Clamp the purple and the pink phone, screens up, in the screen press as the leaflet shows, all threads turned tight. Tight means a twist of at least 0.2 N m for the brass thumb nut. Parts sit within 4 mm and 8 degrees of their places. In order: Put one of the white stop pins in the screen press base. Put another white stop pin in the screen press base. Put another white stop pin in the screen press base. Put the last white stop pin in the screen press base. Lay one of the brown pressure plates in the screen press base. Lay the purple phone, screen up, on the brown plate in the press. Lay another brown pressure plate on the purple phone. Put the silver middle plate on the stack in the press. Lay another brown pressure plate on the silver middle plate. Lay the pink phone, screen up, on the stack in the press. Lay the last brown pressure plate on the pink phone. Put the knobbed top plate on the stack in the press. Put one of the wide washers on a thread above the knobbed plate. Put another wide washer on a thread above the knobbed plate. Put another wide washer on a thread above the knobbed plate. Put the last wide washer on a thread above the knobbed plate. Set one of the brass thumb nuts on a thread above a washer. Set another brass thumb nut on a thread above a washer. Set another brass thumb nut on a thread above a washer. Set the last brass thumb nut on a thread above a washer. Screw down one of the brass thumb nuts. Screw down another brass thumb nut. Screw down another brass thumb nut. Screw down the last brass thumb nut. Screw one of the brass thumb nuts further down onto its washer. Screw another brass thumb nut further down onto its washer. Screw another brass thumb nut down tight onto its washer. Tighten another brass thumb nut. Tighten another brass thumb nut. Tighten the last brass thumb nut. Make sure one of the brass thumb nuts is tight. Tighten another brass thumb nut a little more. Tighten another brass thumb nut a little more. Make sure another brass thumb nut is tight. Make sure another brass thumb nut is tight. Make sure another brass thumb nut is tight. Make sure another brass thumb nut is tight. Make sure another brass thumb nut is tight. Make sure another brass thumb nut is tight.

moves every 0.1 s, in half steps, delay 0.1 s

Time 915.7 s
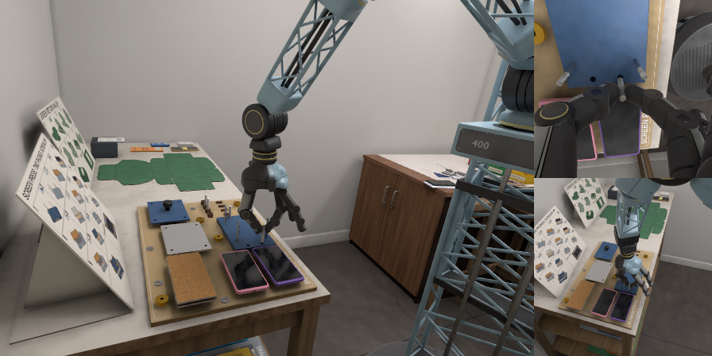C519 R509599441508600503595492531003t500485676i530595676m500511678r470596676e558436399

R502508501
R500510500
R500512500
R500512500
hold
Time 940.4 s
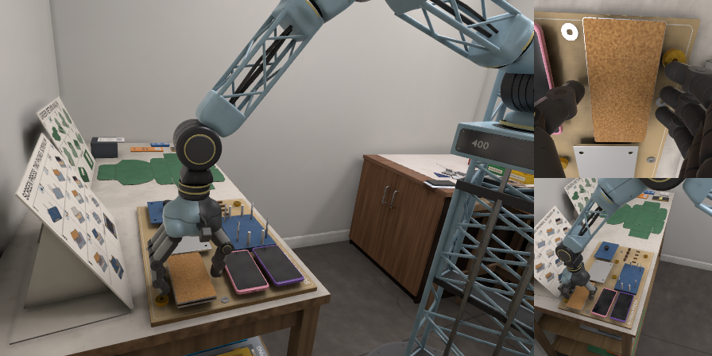C519 R471606395497600499408497461088t500443676i530554678m500554678r470554678e546450420

Rt500511500i500489500m500489500r500489500
Rt500512500i500488500m500488500r500488500
Rt500507500i500489500m500489500r500494500
Rt500502500i500501500m500501500r500500499
Rt500506499i500500499m500500499r500499499
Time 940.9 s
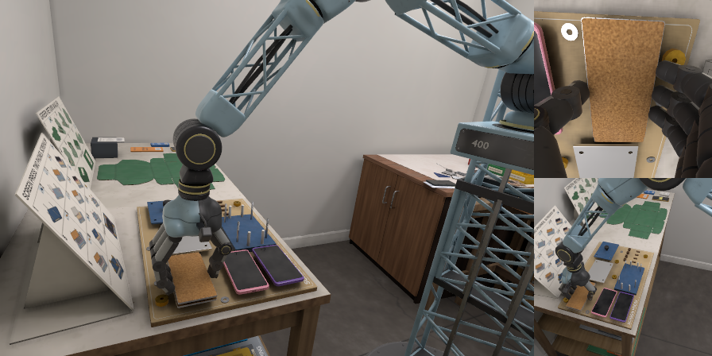C519 R471606395497600499408497461073t500449676i530545678m500546678r470546678e546450420

R502498501t500507499
R500486500t500507499i500497500m500498500r500497500
R502472501m500497500r500496500
R505460512i500496500m500496500
R510454525
R516462543e511462536
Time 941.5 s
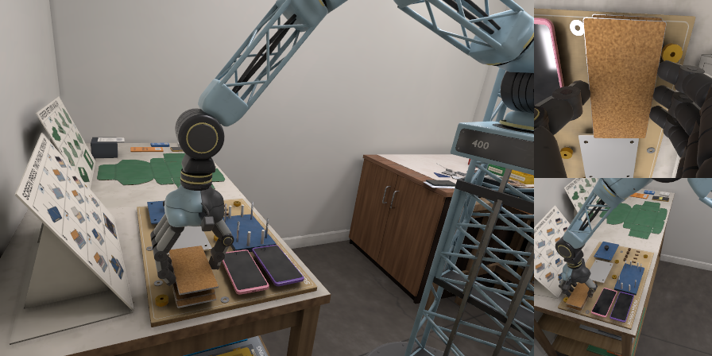C519 R472599398497600499408497461072t500450676i530546678m500546678r470546678e548444422

R521474555500500497500
R528482572
R533480581
R538478591
R539478596
